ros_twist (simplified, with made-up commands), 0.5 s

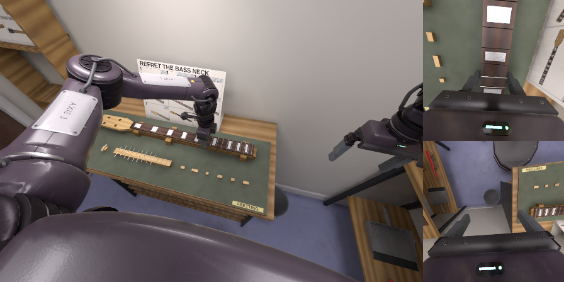R 419 -293 305, 0 0 -100, 0 100 0, 110. L 544 162 63, 0 1 -100, 100 0 0, 59. Base. Head 16 54. Camera 126 19 676, 56 16 -82, 27 -96 0

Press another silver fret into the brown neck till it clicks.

right_twist: {linear: {x: 0.000, y: 0.000, z: 0.000}, angular: {x: 0.00, y: 0.00, z: 0.00}}
right_gripper: {position: 0.110}
left_twist: {linear: {x: 0.000, y: 0.002, z: -0.011}, angular: {x: -0.01, y: -0.01, z: 0.00}}
left_gripper: {position: 0.049}
cmd_vel: {linear: {x: 0.000, y: 0.000}, angular: {z: 0.000}}
head: {pan: 0.00, tilt: 0.00}
